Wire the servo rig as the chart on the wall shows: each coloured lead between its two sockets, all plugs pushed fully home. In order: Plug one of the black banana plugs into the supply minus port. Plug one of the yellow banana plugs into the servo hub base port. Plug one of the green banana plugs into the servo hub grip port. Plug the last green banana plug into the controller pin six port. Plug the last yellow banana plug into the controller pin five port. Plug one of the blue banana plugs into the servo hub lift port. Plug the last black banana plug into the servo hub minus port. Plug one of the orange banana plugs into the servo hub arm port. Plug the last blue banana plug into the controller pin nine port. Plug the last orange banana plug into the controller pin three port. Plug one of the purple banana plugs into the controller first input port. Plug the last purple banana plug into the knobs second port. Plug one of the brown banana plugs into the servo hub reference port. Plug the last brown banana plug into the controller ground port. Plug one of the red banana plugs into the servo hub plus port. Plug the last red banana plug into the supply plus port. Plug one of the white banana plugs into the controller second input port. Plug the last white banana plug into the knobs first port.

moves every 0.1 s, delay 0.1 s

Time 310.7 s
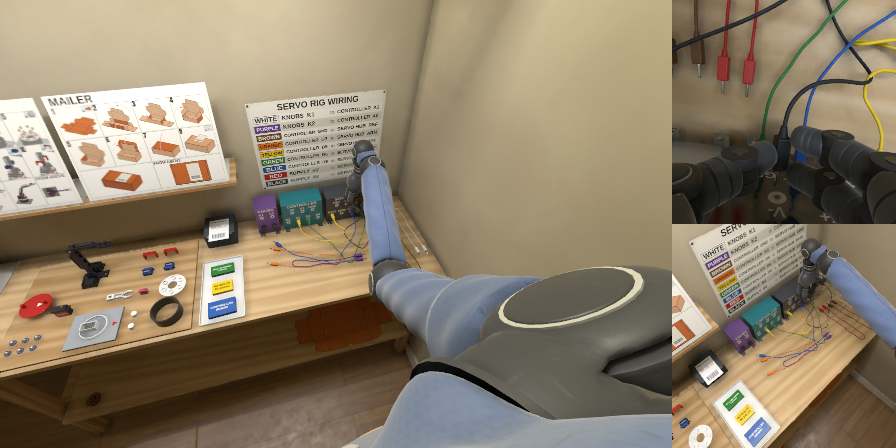C545 R526708484500600500405500469008t500483676i515514678m485512678e537658355 E466545

hold
R498498503500499500500
R496498507
R496498507
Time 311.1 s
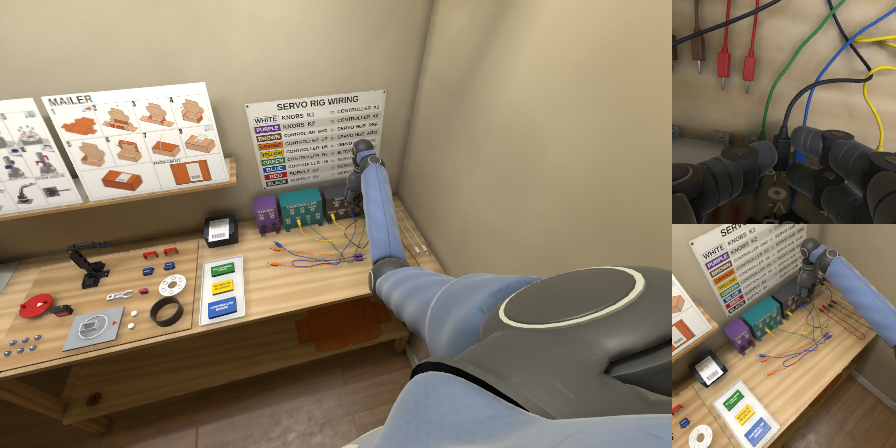C545 R525708486500600500405500468008t500483676i515514678m485512678e537657356 E466545

R497498505
hold
hold
hold
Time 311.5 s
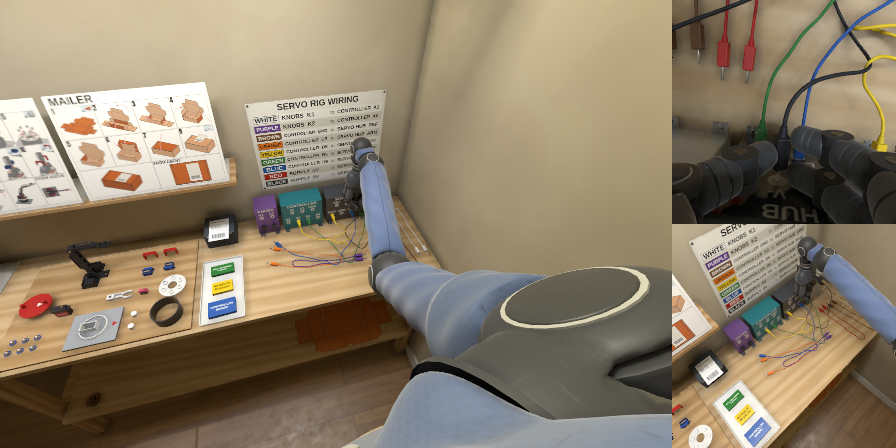C545 R525708488500600499405500468007t500483676i515514678m485512678e537655359 E466545

R499498500t500515494i500488496m500489496
R499498502501499500500t500524489i500481492m500482492
R499498503501496500500t500527486i500478490m500479490
R499497504500494500500
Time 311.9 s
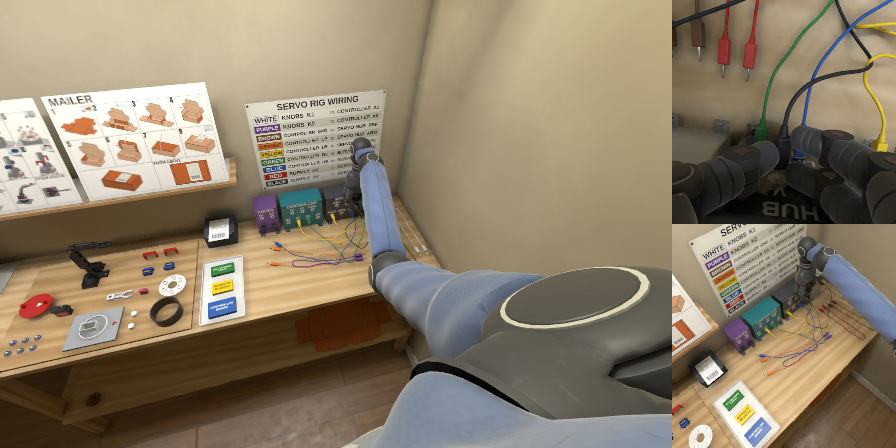C545 R524708489500600500406500467005t500485676i515514678m485512678e537655359 E466545

R499497503500496500500i500477489
Rt500514493i500486494m500487494
R500498500t500501500i500497499m500497499
R500499498t500493503i500504501m500503501
